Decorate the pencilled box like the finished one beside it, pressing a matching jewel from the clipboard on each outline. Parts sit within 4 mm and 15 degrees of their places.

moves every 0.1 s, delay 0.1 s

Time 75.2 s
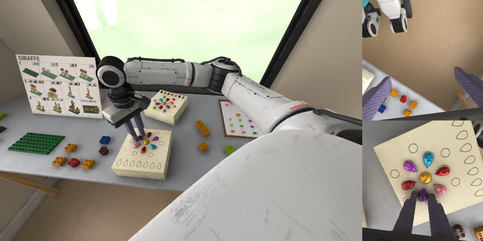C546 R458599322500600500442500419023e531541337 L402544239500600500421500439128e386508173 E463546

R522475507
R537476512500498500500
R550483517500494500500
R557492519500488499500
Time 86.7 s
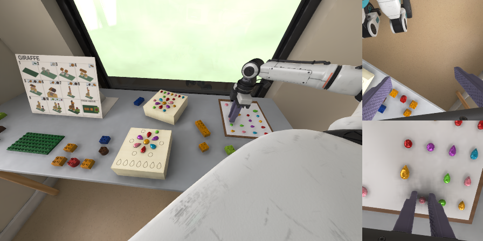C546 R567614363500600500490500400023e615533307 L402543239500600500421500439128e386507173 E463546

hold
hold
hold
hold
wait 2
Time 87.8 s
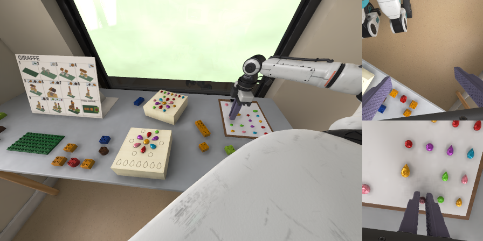C546 R566609363500600500490500400013e616532307 L402543239500600500421500439128e386507173 E463546

R468464482
R457469475
R451476472
R449482472
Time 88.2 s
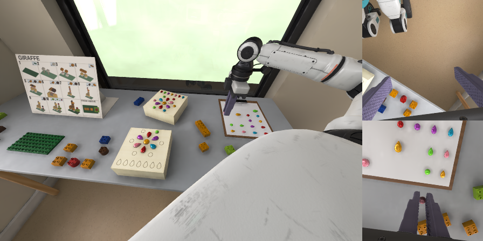C546 R551594354500600501490501401013e613533310 L402543239500600500421500439128e386507173 E463546

R447486471499499500500e473505530
R447489470e467502531 Le500498499
R446492470e464502531
R446494470
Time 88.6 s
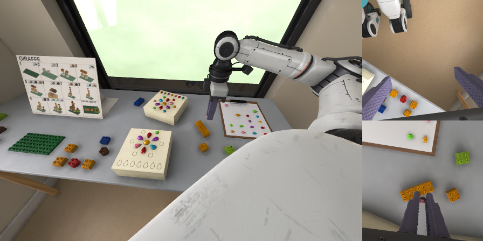C546 R528589341501600501491501400013e602536322 L402544239500600500421500439128e386507173 E463546

R446496470
R446498470
R446500470
R447503471e442499516
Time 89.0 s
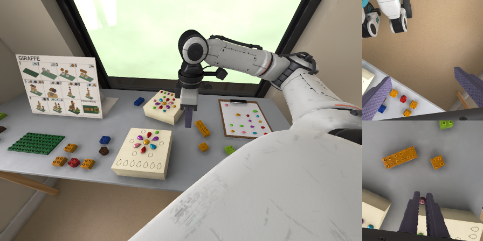C546 R505587328501600500491501400013e580538335 L402544239500600500421500439128e386507173 E463546

R451507473 Le499502501
R458510476
R472512484
R486511492
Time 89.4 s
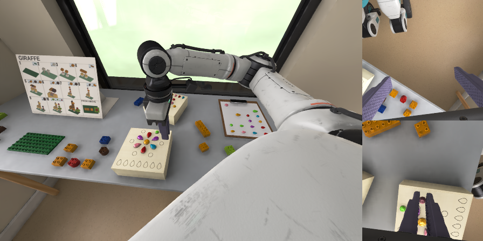C546 R485591316501600500491500400013e556539340 L402544239500600500421500439128e386508173 E463546

R495508497
hold
hold
hold
R500506501
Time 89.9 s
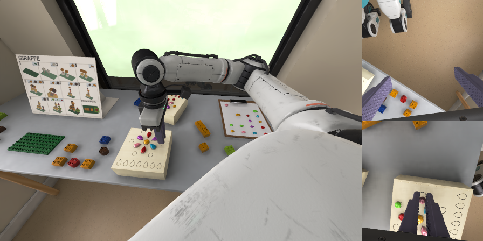C546 R483593315500600500491500400013e552541340 L402544239500600500421500439128e386508173 E463546

R500513501
R501514500
R501511500
R500507500
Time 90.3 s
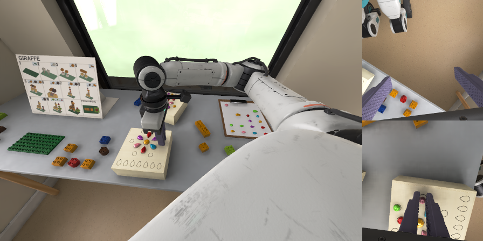C546 R483597315500600500491500400013e553543339 L402544239500600500421500439128e386508173 E463546

R500505500
R500503500
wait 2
R500503500500500500510
R500503500500500500507
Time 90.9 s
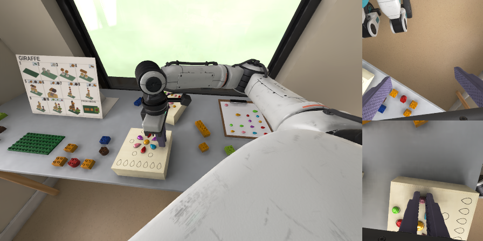C546 R483599316500600500491500400013e553543340 L402544239500600500421500439128e386508173 E463546

hold
hold
hold
hold
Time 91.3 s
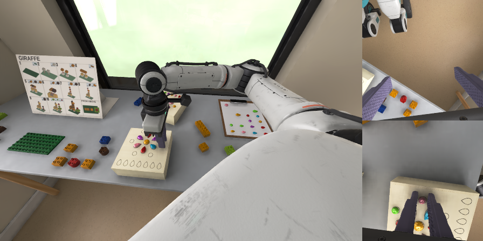C546 R483599315500600500491500400020e553544339 L402544239500600500421500439128e386508173 E463546

R500498500
R500490500
R507480504
R522473510
R538475517500502500503e542486497
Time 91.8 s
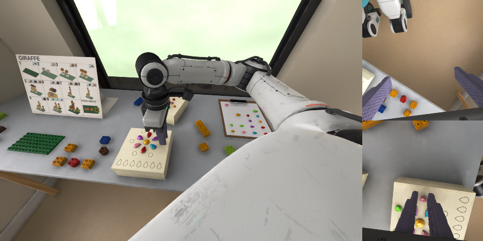C546 R485594317500600500491500400020e554542340 L402544239500600500421500439128e386508173 E463546

R551485522500506500500e557489491
R557494524500512500500e564495483
R559500525499518499500e564497477
R560505526499523499500
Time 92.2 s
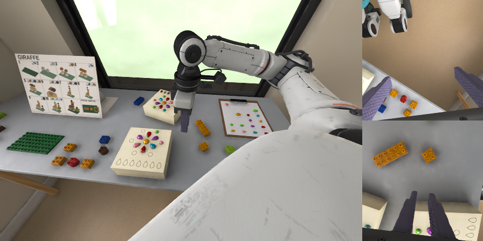C546 R507587326499600500478500402023e577537336 L402543239500600500421500439128e386508173 E463546

R559508526500525499500
R558509526500526499500
R559512525500526499500
R558515525500526499500
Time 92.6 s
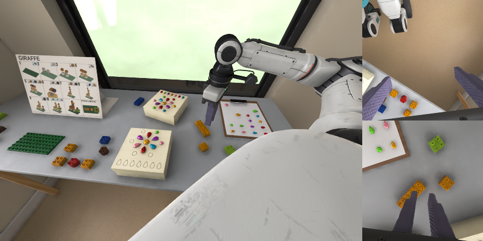C546 R533591338499600499443499418023e603536321 L402544239500600500421500439128e386508173 E463546

R557517525501525499500
R553520524501524500500
R548523521500522500500
R537522516500518499500
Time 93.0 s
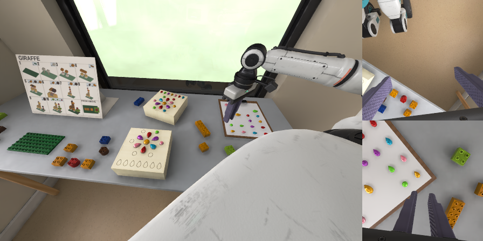C546 R557599348499600500417499444023e617532305 L402544239500600500421500439128e386508173 E463546

R521518509501513499500
R508512504501507500500
hold
R500501500
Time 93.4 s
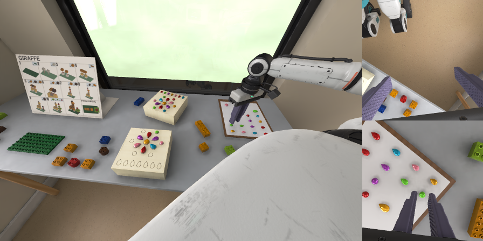C546 R565606352500600500409500459023e620530300 L402544239500600500421500439128e386508173 E463546

hold
hold
R500509501
R500517501e499505503
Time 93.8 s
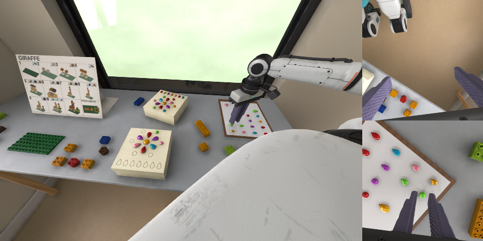C546 R565607352500600500409500459023e620530300 L402544239500600500421500439128e386508173 E463546

R500518500
R499513500
R500508499
hold
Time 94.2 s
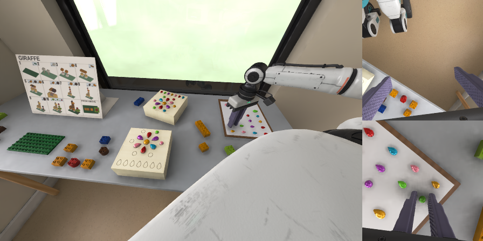C546 R565614352500600500409500458023e619532301 L402544239500600500421500439128e386508173 E463546

hold
R500500500500500500477
hold
hold
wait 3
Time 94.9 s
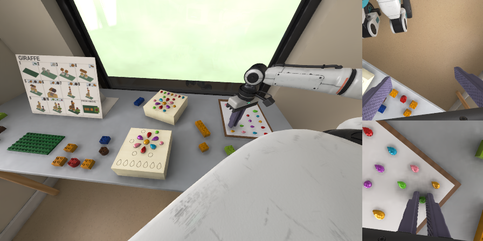C546 R565614352500600500409500458014e619532301 L402544239500600500421500439128e386508173 E463546

hold
hold
R500492500
R498482499
R489471494
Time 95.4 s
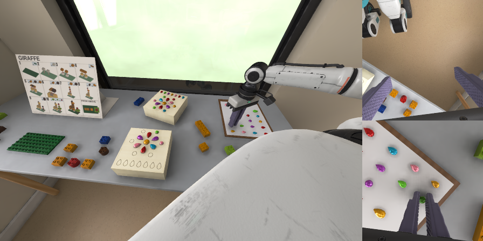C546 R565611352500600500409500458013e619531301 L402544239500600500421500439128e386508173 E463546

R477464487
R462465480
R452471474
R447478471
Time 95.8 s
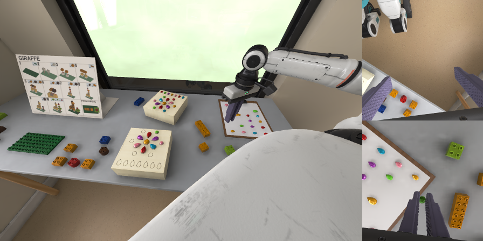C546 R553597345500600501409500459013e618532304 L402544239500600500421500439128e386508173 E463546

R444482470499500500500
R443486470
R443489470e455506541
R443492469e448503539
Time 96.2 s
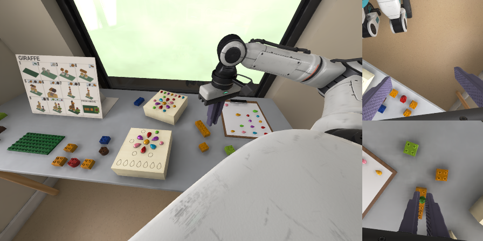C546 R529590332501600500409501458013e604536320 L402544239500600500421500439128e386508173 E463546

R443494469e442501535
R443496470
R442498469
R442501469
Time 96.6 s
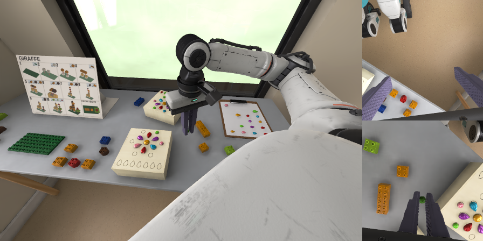C546 R504588319501600500409501459013e578537335 L402544239500600500421500439128e386508173 E463546

R442503469500499501500e433493510
R446507472e440488502
R453510476e449494498
R468512483
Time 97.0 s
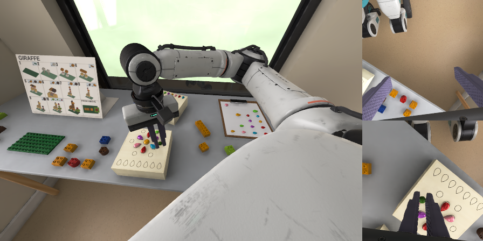C546 R480589306501600501409501458013e548535340 L402544239500600500421500439128e386508173 E463546

R483512491
R493508497
hold
hold
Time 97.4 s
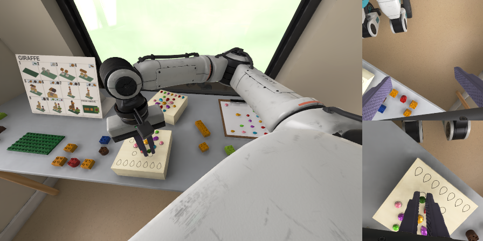C546 R473593302500600500409500458013e538536339 L402544239500600500421500439128e386508173 E463546

hold
R501506500
R501513500
R500514500
R500510500
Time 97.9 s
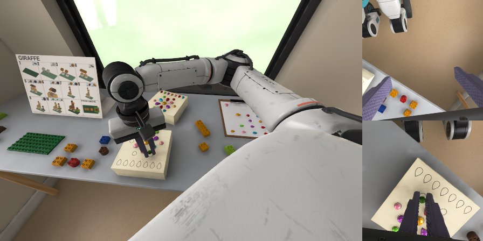C546 R474596302500600500409500458013e538537339 L402544239500600500421500439128e386508173 E463546

R500507500
R500506500
hold
hold
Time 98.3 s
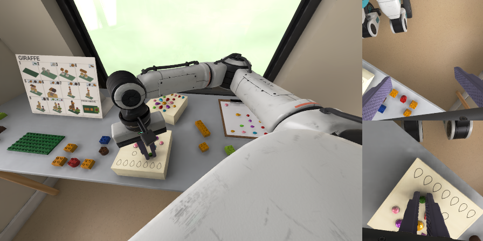C546 R474599302500600500409500458013e539539339 L402544239500600500421500439128e386508173 E463546

hold
R500503500500500500510
R500503500500500500507
hold
hold
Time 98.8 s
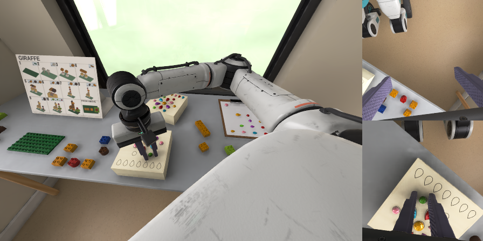C546 R474599302500600500409500458023e539539339 L402544239500600500421500439128e386508173 E463546

R500498500
R500490500
R508481505500497500500
R523474513500493500500
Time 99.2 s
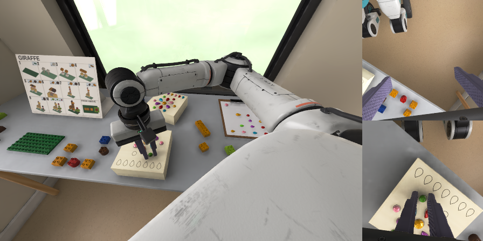C546 R474596302500600500410500457020e539538339 L402544239500600500421500439128e386508173 E463546

R538476522500486500500
R550485528500479500503
R556493531500474500500
R558497532500472499500e569500487
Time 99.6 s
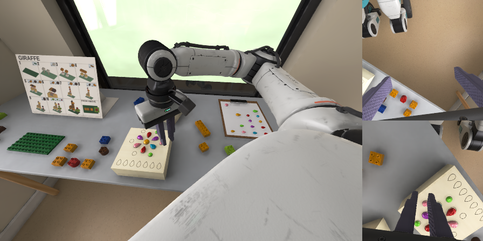C546 R492588312499600500423499436020e557535340 L402544239500600500421500439128e386508173 E463546

R557500533500471499500e568499480
R557502533500471499500e565499474
R557503532500471499500
R557504532501470499500
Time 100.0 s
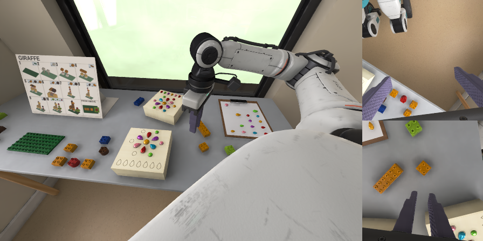C546 R517588327499600499457499410023e588535331 L402544239500600500421500439128e386508173 E463546

R557506533501470499500
R557507533501470499500
R557508532501470499500
R557508532501471499500
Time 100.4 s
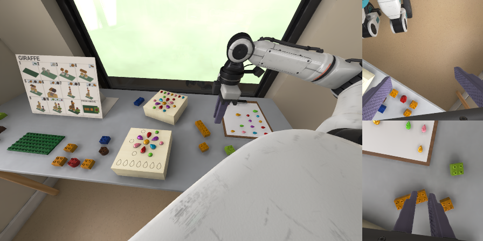C546 R541591341499600500500500400023e609534315 L402544239500600500421500439128e386508173 E463546

R556509532500471499500
R556511532501470499500
R556513532501470500500e511499483
R556515532501470500500
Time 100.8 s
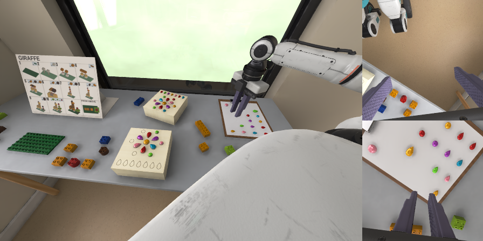C546 R566595355500600500542500409023e618532303 L402544239500600500421500439128e386508173 E463546

R552516531501471499500
R547519528501474499500
R536519522501479499500
R522517513501485499500
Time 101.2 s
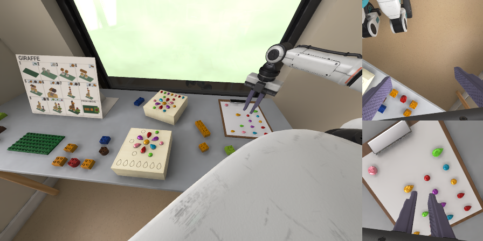C546 R588602367499600499574500433023e620532300 L402544239500600500421500439128e386508173 E463546

R509511507501491499500
R502505503
hold
R499500500500500500500
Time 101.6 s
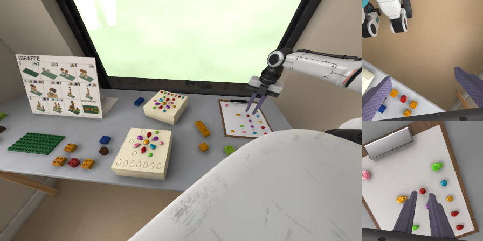C546 R592606370500600500581500442023e620532301 L402544239500600500421500439128e386508173 E463546

hold
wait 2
R500509500
R500517500
R500518500
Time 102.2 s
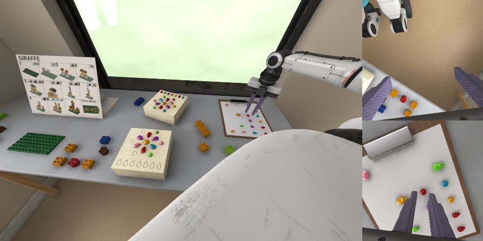C546 R592609370500600500581500442023e619532301 L402544239500600500421500439128e386508173 E463546

R500513500
R500508500
hold
hold
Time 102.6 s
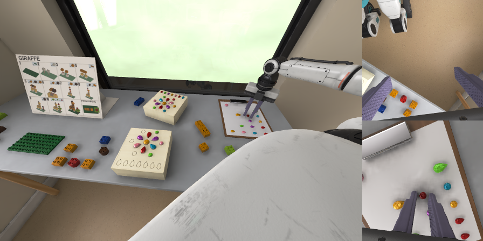C546 R592614370500600500581500442023e619532302 L402544239500600500421500439128e386508173 E463546

R500500500500500500477
hold
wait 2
R499500500
hold
